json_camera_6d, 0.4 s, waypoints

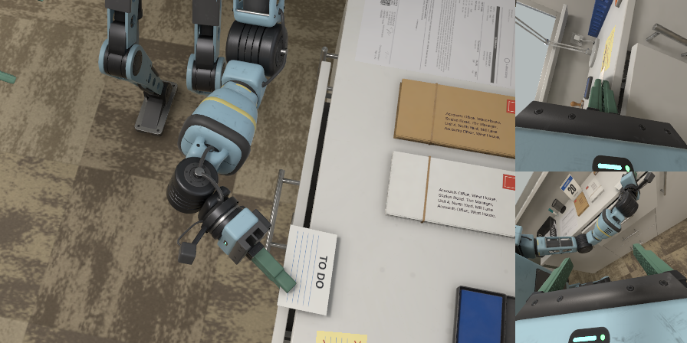R -330 -188 845, 84 28 47, -35 93 7, 110. L 42 169 918, 69 71 -13, -16 33 93, 2. Camera 945, 0 -36 -93
{"right": {"position": [-0.330, -0.188, 0.845], "rotation": [0.420, 0.226, -0.879, -0.354, 0.933, 0.071], "gripper": 0.110}, "left": {"position": [0.042, 0.169, 0.918], "rotation": [-0.702, 0.625, -0.342, -0.160, 0.330, 0.931], "gripper": 0.002}}

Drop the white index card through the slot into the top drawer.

{"right": {"position": [-0.330, -0.188, 0.845], "rotation": [0.420, 0.227, -0.879, -0.355, 0.932, 0.071], "gripper": 0.110}, "left": {"position": [0.029, 0.155, 0.898], "rotation": [-0.646, 0.575, -0.503, -0.449, 0.247, 0.859], "gripper": 0.004}}
